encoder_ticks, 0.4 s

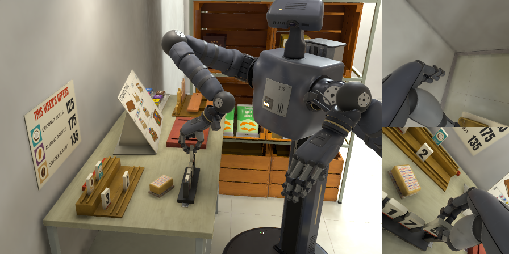R joints 115 13 -117 121 -96 97 -40, 419 -97 117, -9 -15 -98, 76 -65 3, 7, tips 15 36 123, 24 57 125, 6 58 125, -10 43 56, -22 42 51. L joints 31 72 7 115 74 -99 22, 454 428 267, 0 0 -100, -100 0 0, 96, tips 15 12 123, 21 -106 124, 4 -106 125, -13 -107 122, -28 -104 102. Torso joints 650. Camera 1085 906 752, -50 -76 -41, -83 55 0
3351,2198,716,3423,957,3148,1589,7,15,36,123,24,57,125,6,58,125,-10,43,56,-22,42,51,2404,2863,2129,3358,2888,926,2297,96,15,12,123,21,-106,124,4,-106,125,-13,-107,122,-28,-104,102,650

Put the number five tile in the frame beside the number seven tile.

3341,2193,706,3425,938,3142,1602,0,16,47,120,23,52,123,6,53,122,-10,42,56,-21,41,52,2404,2863,2129,3359,2888,926,2297,96,15,12,123,21,-106,124,4,-106,125,-13,-107,122,-28,-104,102,650
